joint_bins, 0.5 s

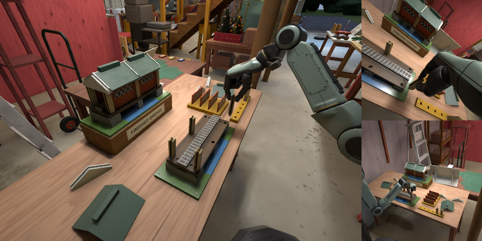R joints -18 3 126 17 -95 -24, 482 209 182, 1 0 -100, 67 74 1, 1, tips 19 42 148, 23 70 150, 8 54 76, -13 51 67. Torso joints 738. Base. Camera -82 532 508, 79 -15 -59, -17 -98 2

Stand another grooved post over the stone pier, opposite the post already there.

58 114 155 86 126 184 0 128 128 128 128 128 128 128 128 128 128 128 128 128 128 128 128
